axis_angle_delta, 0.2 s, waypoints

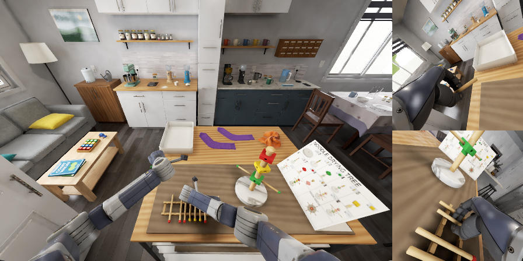R 448 -106 904, 0 -17 -99, 0 -99 17, 12, tips 15 33 124, 24 60 125, 6 60 125, -10 40 66, -21 39 60. L 584 193 1131, 27 15 -95, -83 -46 -31, 4, tips 15 -38 124, 23 -58 125, 6 -57 124, -10 -42 56, -22 -42 51. Base. Head 0 37. Camera 121 2 1712, 79 0 -61, 0 -100 0

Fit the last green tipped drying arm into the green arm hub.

right position: 0.0 0.0 0.0; gripper: 0.4; thumb: 0.0 0.3 0.0; index: 0.0 -0.4 0.0; middle: 0.0 -0.3 0.0; ring: 0.0 0.0 0.0; little: 0.1 0.0 0.0
left position: 0.0 0.0 0.0; rotation: 0.96 0.27 -0.01 0.1; gripper: 0.0; thumb: 0.0 -0.8 -0.3; index: -0.1 0.5 -0.2; middle: 0.1 0.4 -0.2; ring: 0.0 0.0 0.0; little: 0.0 0.0 0.0
base: 0.0 0.0 0.0
